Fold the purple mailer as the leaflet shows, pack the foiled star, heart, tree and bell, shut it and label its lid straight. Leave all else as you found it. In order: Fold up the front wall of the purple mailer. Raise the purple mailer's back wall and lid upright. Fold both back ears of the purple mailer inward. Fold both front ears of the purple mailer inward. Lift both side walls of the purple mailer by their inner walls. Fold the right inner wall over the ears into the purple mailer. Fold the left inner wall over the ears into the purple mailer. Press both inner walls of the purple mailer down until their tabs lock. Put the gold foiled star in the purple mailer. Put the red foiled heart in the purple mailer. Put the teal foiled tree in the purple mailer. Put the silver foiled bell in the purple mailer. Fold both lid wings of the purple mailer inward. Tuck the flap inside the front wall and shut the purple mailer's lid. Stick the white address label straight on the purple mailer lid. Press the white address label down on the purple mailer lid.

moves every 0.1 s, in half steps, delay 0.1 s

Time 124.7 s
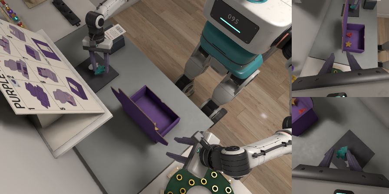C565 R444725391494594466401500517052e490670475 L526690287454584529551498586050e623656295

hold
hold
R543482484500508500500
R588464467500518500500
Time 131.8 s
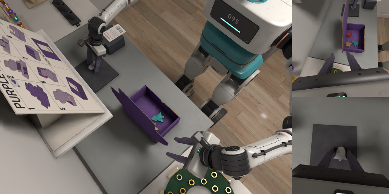C565 R429738404473594479439500579056e492674478 L526690287454584529551498586050e623656295

hold
R500500500500500500497
hold
R500500500500500500497
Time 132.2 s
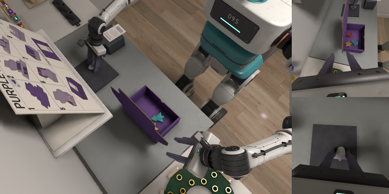C565 R429738403473594479439500579049e492674478 L526690287454584529551498586050e623656295

hold
R500500500500500500497
hold
R500500500500500500497
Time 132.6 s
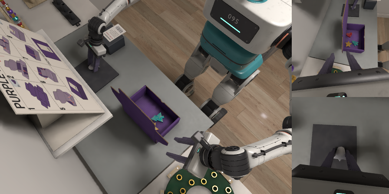C565 R429738404473594479439500579043e492674478 L526690287454584529551498586050e623656295

hold
R500500500500500500497
hold
R500496500
R500476500
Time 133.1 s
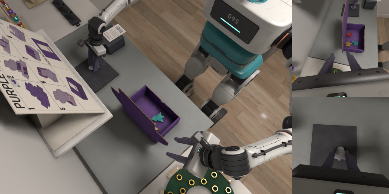C565 R429738404473594479439500579039e492674478 L526690287454584529551498586050e623656295

R500452500
R502442501
R500446500
R500468500
